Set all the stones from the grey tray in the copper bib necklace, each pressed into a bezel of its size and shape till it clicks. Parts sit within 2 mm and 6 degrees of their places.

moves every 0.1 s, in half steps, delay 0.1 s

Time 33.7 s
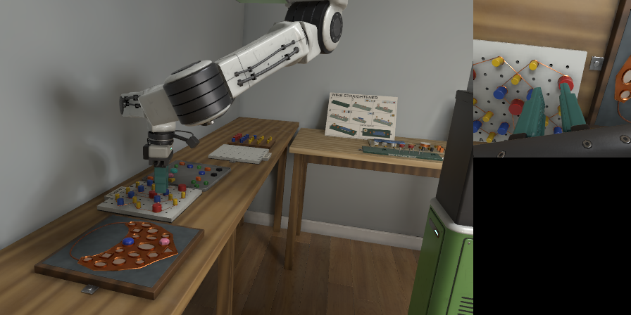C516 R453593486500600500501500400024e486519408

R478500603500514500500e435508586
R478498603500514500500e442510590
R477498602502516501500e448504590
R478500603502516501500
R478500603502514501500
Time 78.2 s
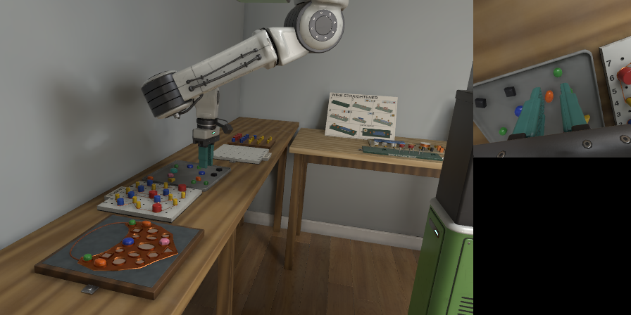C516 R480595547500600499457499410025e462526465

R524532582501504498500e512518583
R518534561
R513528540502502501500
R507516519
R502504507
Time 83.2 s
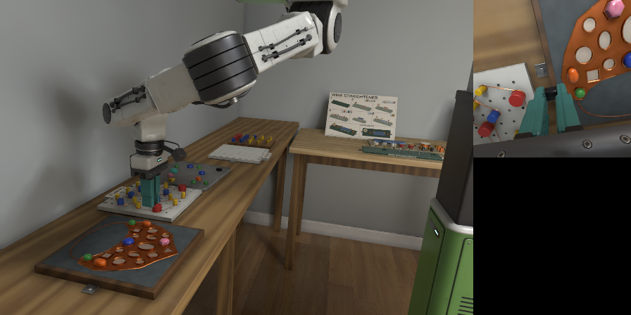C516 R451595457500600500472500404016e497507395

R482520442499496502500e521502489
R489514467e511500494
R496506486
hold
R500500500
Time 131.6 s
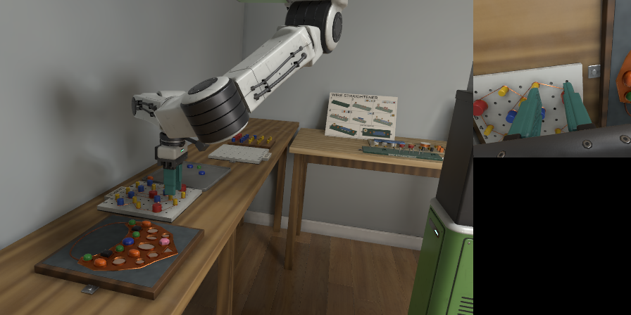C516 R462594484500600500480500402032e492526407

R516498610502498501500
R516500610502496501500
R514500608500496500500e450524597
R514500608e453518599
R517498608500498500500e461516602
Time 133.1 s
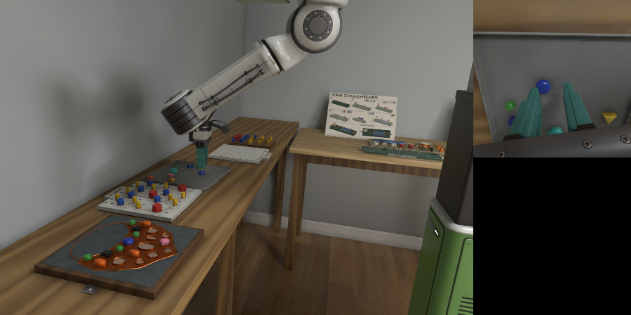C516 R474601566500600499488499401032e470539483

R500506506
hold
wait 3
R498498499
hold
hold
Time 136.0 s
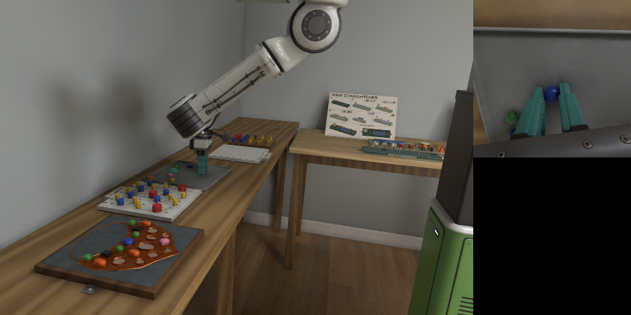C516 R474608568500600500489500401022e472542486

R498462487500498500500
R493454462500496500500e483486461
R489452434500492500500e484488433
R486456413500490500500e490494414
R485466402498490499500e499498404
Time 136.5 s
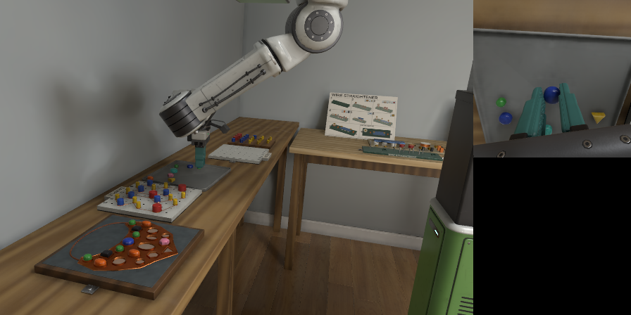C516 R472597558499600501493500400022e469540477

R483480395498490499500e509502399
R483490392498490499500e517502395
R482498391498490499500e524500394
R482500391498490499500e530496396
R483500392498490499500e536494398
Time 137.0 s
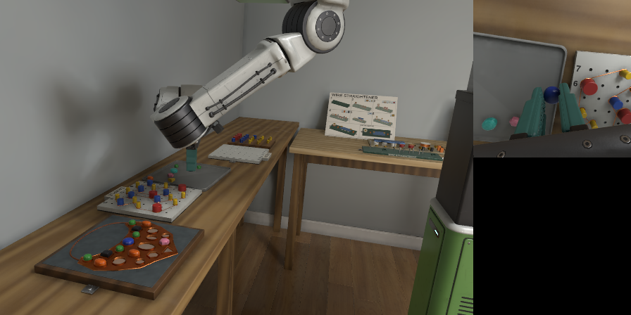C516 R468594530500600500502500400022e472540450

R483500392498490499500e540490402
R482500393500490500500e545486404
R480498392500490500500e549482408
R483498392500490500500e552478413
R483500392498490499500
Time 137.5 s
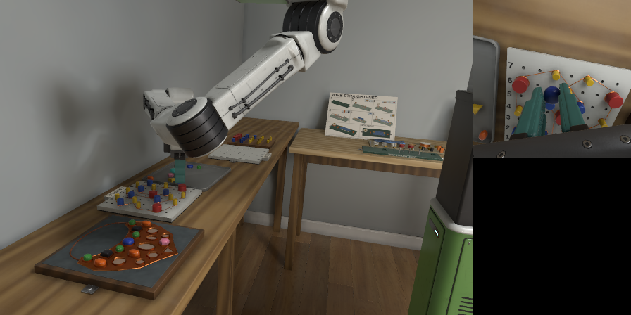C516 R463594504500600501510501401022e484537424

R482500393498490499500
R480500392500490500500
R480500392500490500500
R483500392499490502500e559470442
R483500392499490502500
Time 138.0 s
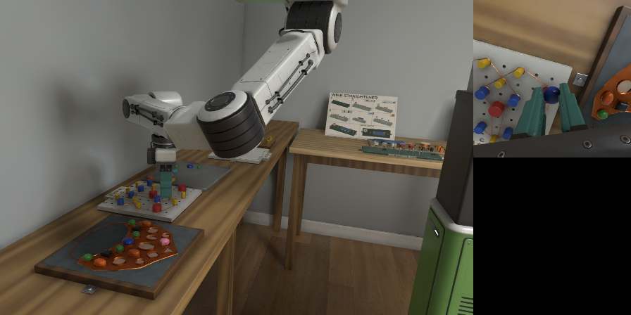C516 R458594473500600501520500402022e501531404

R483498392498490499500
R482498393498490499500
R482498393500490500500
R482500393500490500500e548476470
R482502391500490500500e540476476
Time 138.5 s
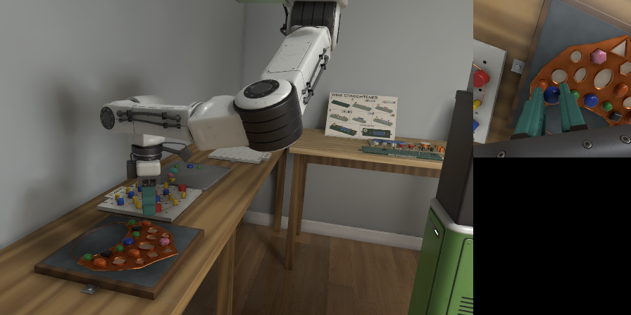C516 R453594444500600500529500404022e515524393

R482504393499490502500e536482481
R483510398499490502500e530490487
R484518406500490500500e522496493
R486520422500492500500e513500498
R489520443499494502500e508502499
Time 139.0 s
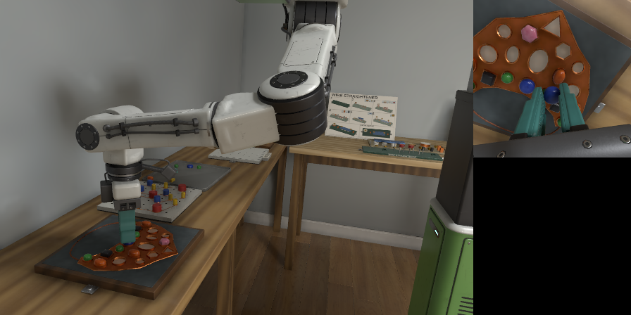C516 R449596419500600500537500407022e524520388

R495514463
R498506485500498500500
hold
R502500501
hold
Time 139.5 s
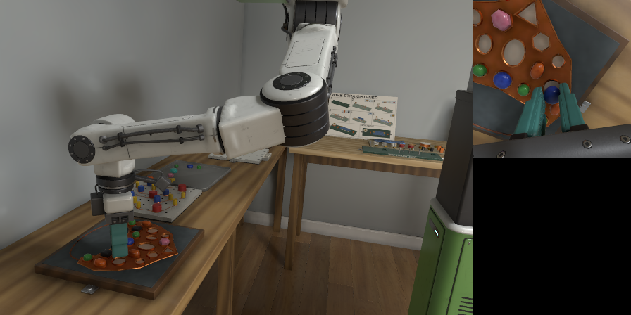C516 R448599411500600500540500408022e525521388

R500504500
R500514500
R500520500
R500520500
R500512500
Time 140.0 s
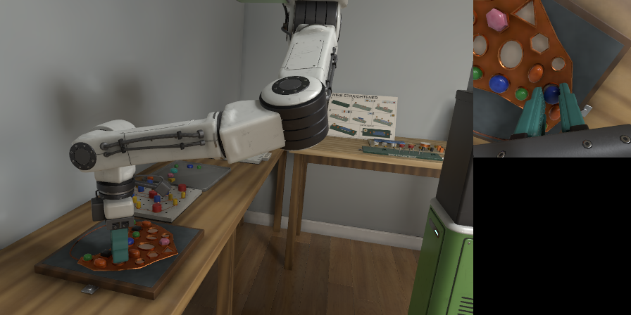C516 R448602410500600500540500408022e525522389

hold
R500500500
hold
hold
R500502500500500500510
R500502500500500500506
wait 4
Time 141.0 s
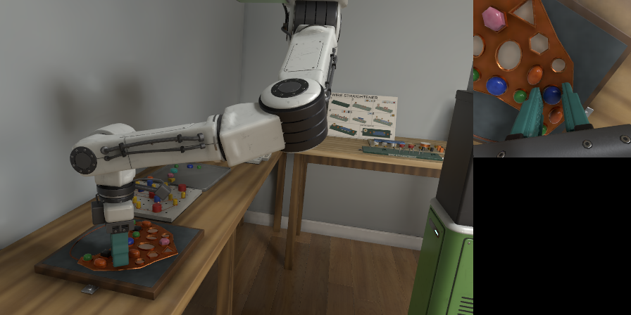C516 R448604410500600500540500408032e525523389

R500494500
R501484498
R504482490
R507488474
R508500473
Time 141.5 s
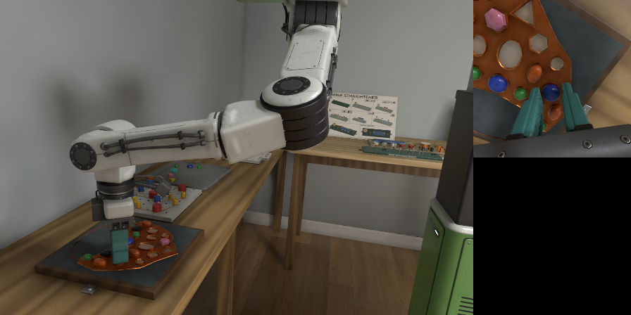C516 R448601410500600500540500408028e525522389

R505510486
R503516497
R500518500
R500520500
hold
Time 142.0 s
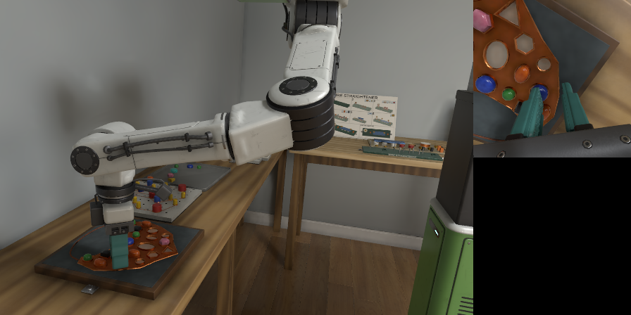C516 R449602406500600501540501408028e527523389

hold
R500504500497500500496
R502488504e497488495
R505472531497504500500e494480492
R508462563498508499500
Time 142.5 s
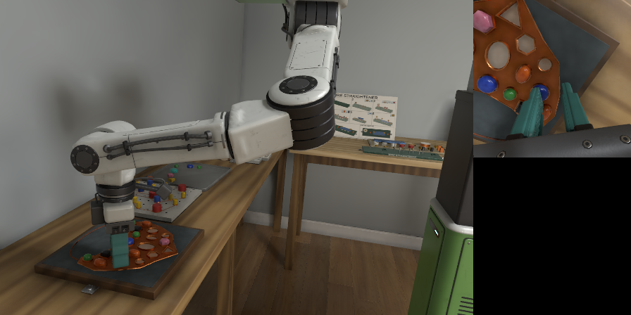C516 R449600407500600500540501408025e527522388

R510466591500512500500
R511474606500514500500
R513484613500514500500
R512494614500514500500e456510517
R513498615501514498500e449512522
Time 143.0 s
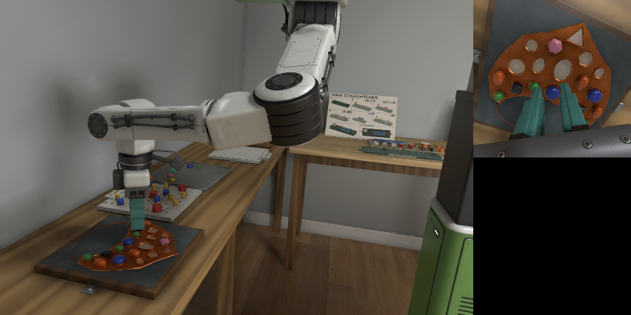C516 R452594433499600500529500404024e523521389

R514500614501514498500e444516528
R513500613500514500500
R512500614500514500500
R513500615500514500500
R513498615500514500500
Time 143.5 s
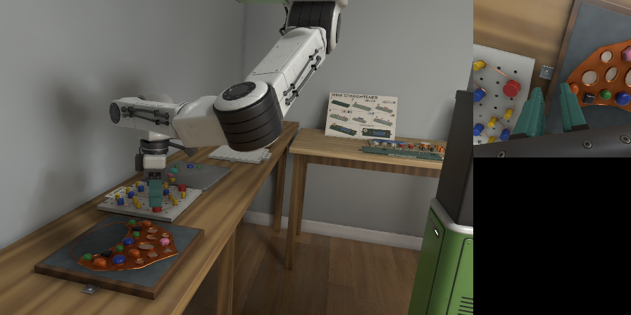C516 R455594460500600500517500402024e508526397

R513498613500514500500e430520558
R513500613501514498500e429518566
R513500613501514498500e432520574
R513500615500514500500e434520581
R513500615502514501500e438518586
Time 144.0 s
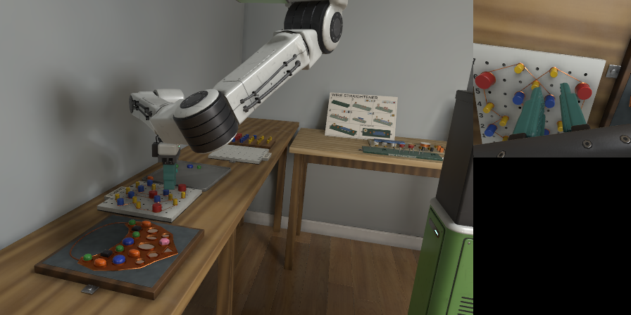C516 R459594493501600500503500400024e489532414

R514500614502514501500
R513498613500514500500
R513498613500514500500
R513500613502514501500e457504603
R513500613502514501500e461498605
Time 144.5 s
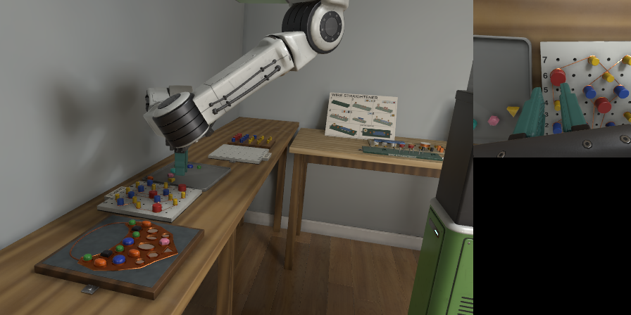C516 R462594524500600500490500400024e474536439

R512500614500514500500e469496608
R513500615500514500500e476496612
R514500614502516501500e483492610
R513500613502514501500e489488610
R510504613502514501500e497486609
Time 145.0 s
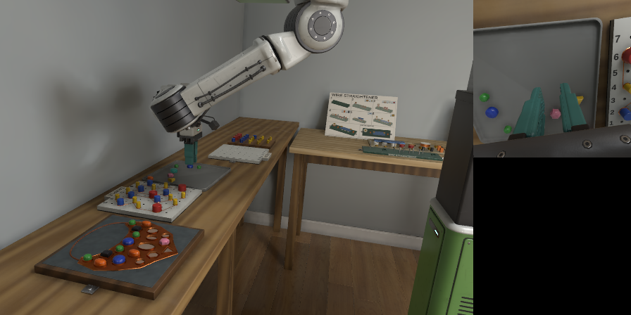C516 R466594554500600499477499403024e466535469

R511512611502514501500e506488609
R512526601502514501500e514492600
R508536587503512500500e520496587
R503534566503510500500
R503528545502506501500
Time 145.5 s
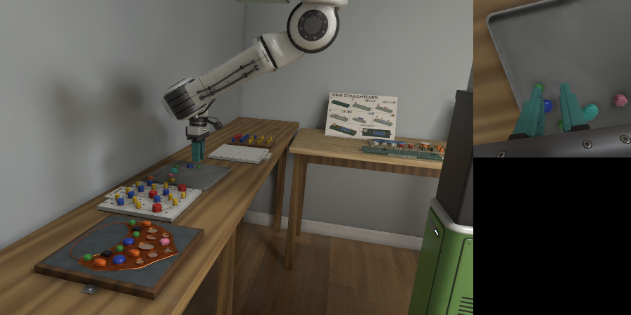C516 R469600581501600500466500406024e468532497

R501516523502504501500
R499506507
hold
hold
R498512499
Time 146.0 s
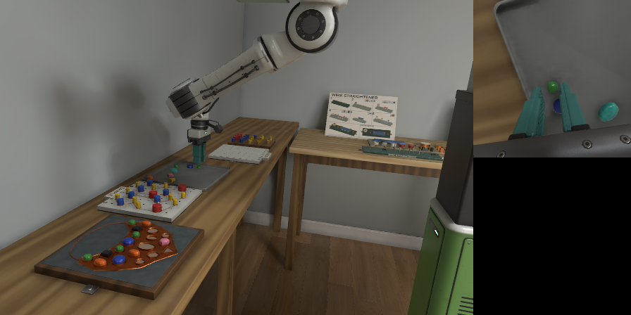C516 R469603585500600500463500407024e471532503

R498526499
R500528500
R500518500
R500508500
hold
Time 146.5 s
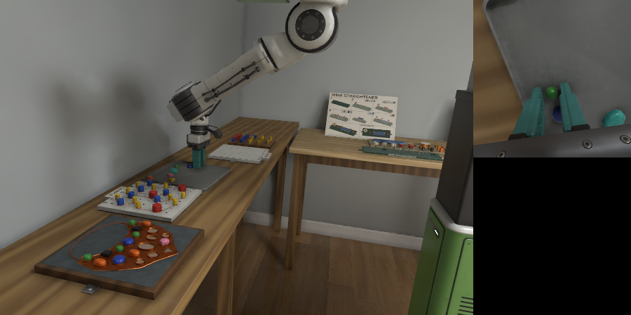C516 R469608585500600500463500407024e472534503

hold
hold
hold
R500500500500500500476
hold
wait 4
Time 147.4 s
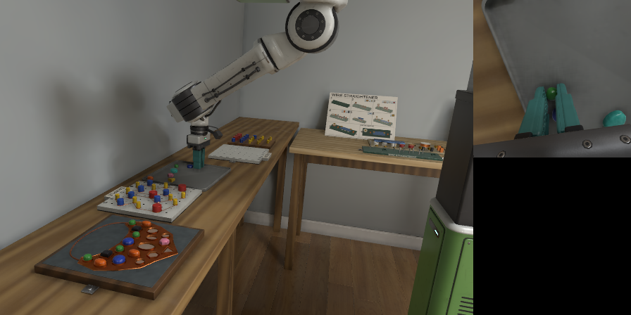C516 R469608585500600500463500407015e472535503

R500496500
R500482500
R501468496
R500458473500504500500
R499452446500508500500e471488442
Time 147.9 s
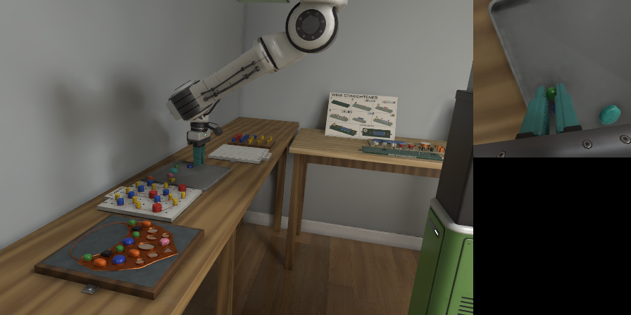C516 R469604584500600500463500407014e472534503

R498454421498510499500
R497460407498512499500
R498472397498514499500
R499486392498514499500e490502396
R497494391498514499500e496498395
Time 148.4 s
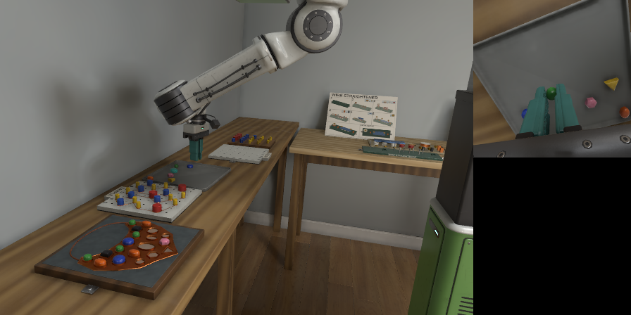C516 R468594561500600501453501412014e465533481

R497498391500514500500e503498394
R497500391499514502500e509498393
R497502391497514500500e516494394
R499500390498514499500e521490394
R499500390498514499500e527484393
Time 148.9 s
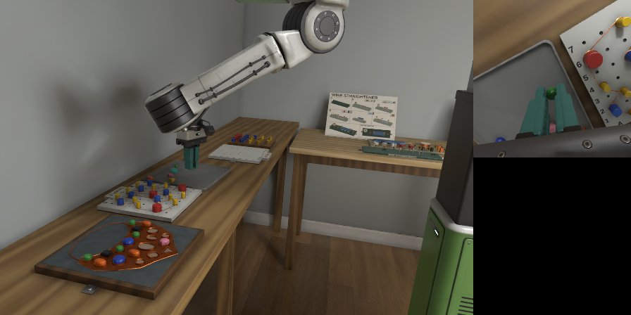C516 R468594533500600500442500418014e467532453

R497500391498514499500e531480395
R496500393498514499500e536474398
R497500391500512500500e543472399
R499500392500512500500e549468402
R497500391498514499500
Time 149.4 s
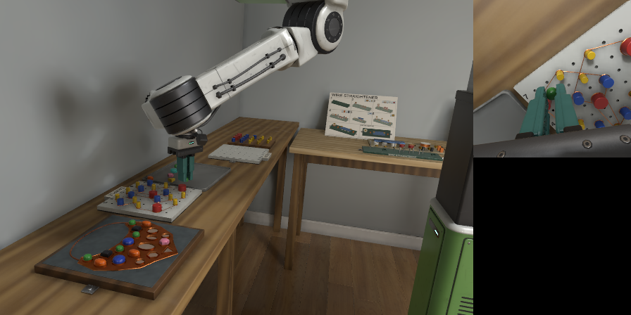C516 R467594504500600501433500426014e476527425

R496500393498514499500
R496498393500514500500
R499498392500514500500
R497500391500514500500
R497500394498512499500e567454439
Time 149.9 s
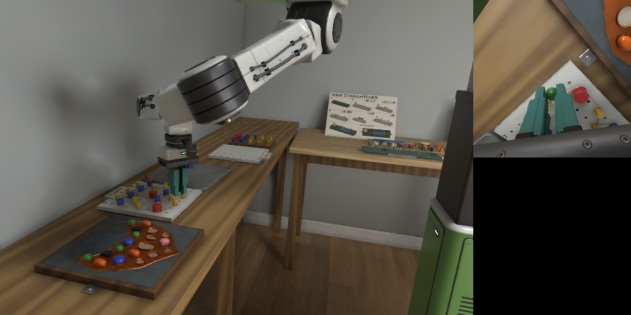C516 R466594475500600500424500436014e493517401

R496502393498512499500e566452446
R497508394499514502500e568458453
R498514400500512500500e563468462
R498520411500512500500
R498520432500510500500
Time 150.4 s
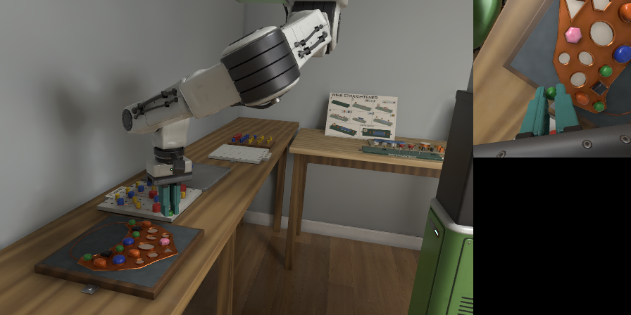C516 R465596447500600500417500445014e511506388

R500516452499506502500
R498510475
R499504492500502500500
hold
hold
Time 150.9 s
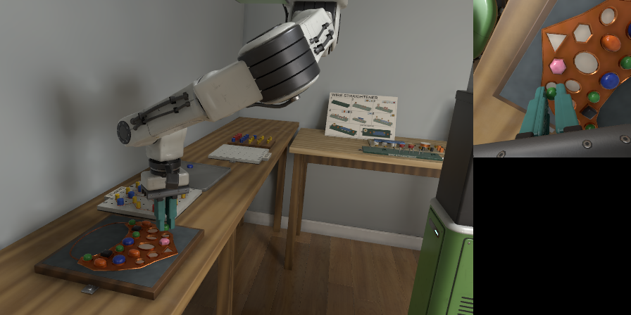C516 R465599439500600500414500449014e517505385

hold
hold
R500500503
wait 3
R502508501
R502518501
R500522500
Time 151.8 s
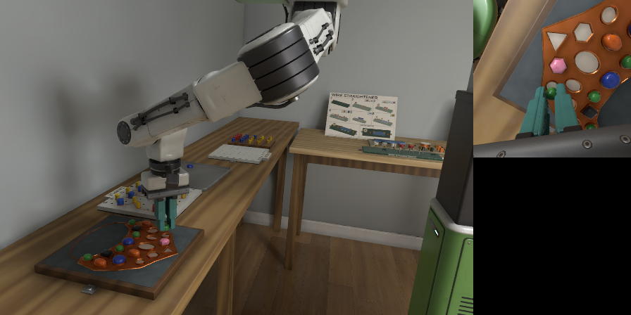C516 R465600439500600500414500449014e517505385

R500516500
R500508500
hold
hold
R502500501
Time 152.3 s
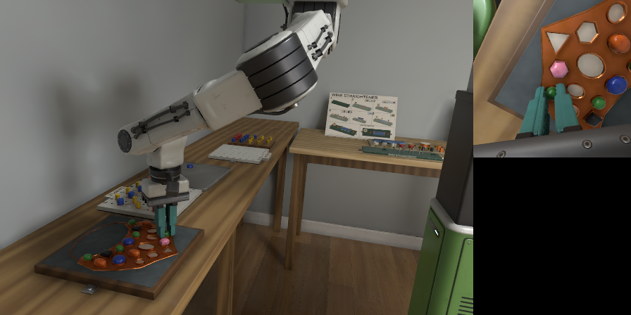C516 R465603439500600500414500449014e517508386

R502500501500500500510
R500500500500500500507
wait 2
R502498501
R502490501
R504482501
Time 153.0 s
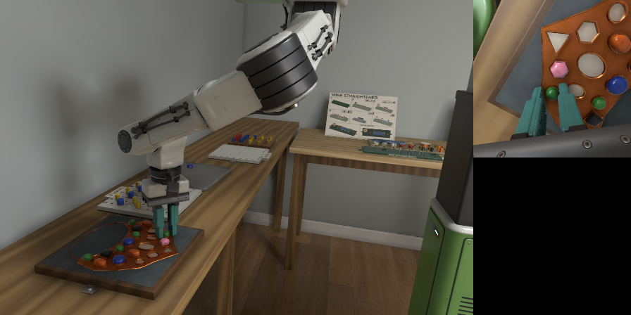C516 R465603439500600500414500449021e517508386

R513484506
R521494513
R515506510
R506512505
R500516500
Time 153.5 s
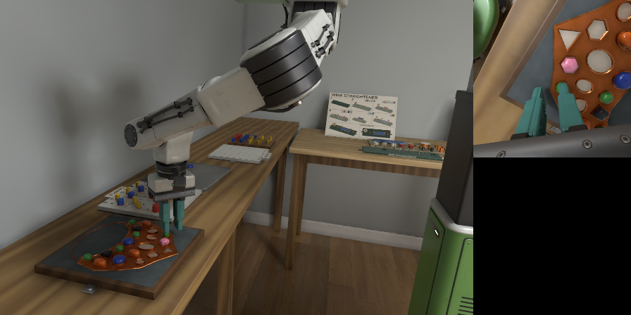C516 R468601441500600500414500449021e518507385

R500520500
hold
hold
R502502501501500498503
R500488506
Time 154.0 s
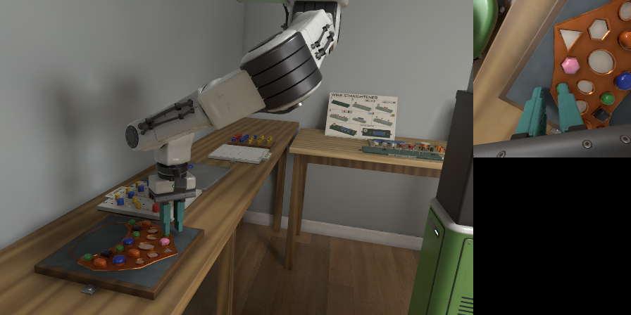C516 R468602441499600500414499449021e518507385

R496472529501496498500
R491464559501492498500e456494514
R487468584500488500500
R486474597500486500500
R486482604500486500500
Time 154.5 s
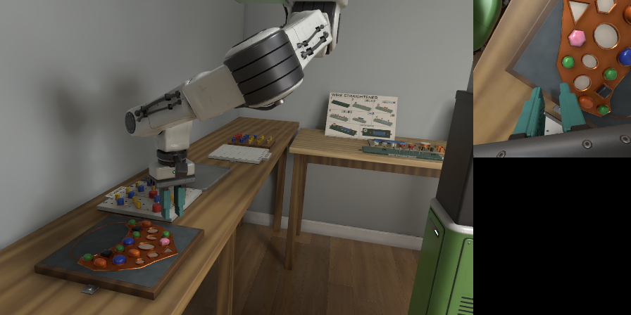C516 R467596452500600500417500444024e510507388

R486492607500486500500
R484498609500488500500
R484500606500488500500
R484500606500486500500e426534578
R486500607500486500500e429530584
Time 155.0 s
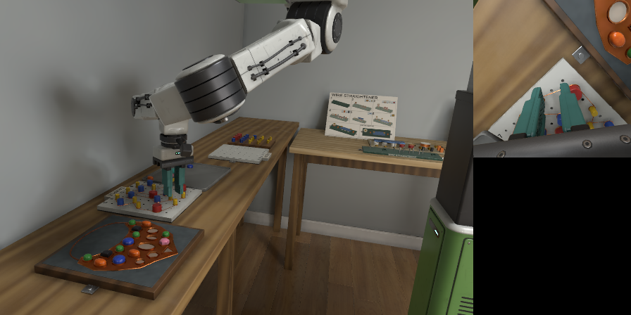C516 R463594480500600500425500434024e490517404

R486498607500486500500e436530588
R484500606500486500500e444528592
R484500606502486501500e449524594
R484500606502488501500
R484500606500488500500
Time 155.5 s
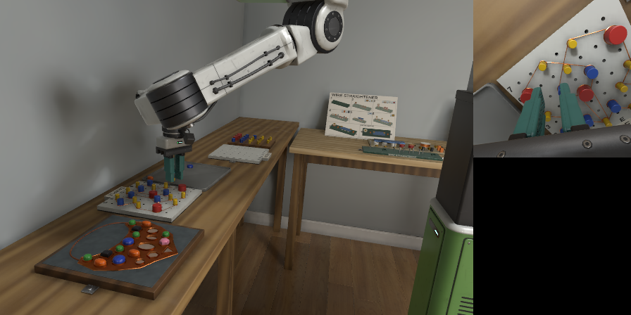C516 R459594509500600500434500425024e473525428

R484498609500486500500
R486498607502486501500e468506603
R484500606502486501500e474502599
R484500606502486501500e480500602
R486500607502488501500e485498604
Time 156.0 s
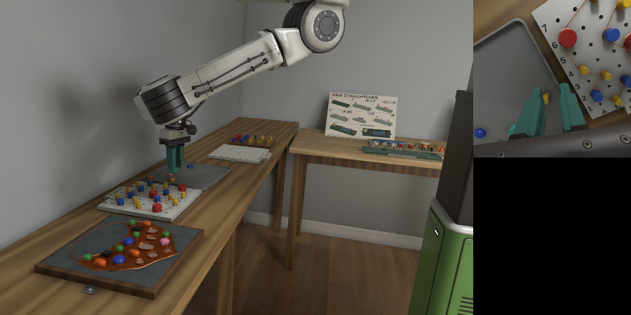C516 R454594537501600500444500417024e464528455

R484498606502488501500e491494607
R483500607502486501500e497490606
R484506606502486501500
R484514603502486501500
R485526593502488501500
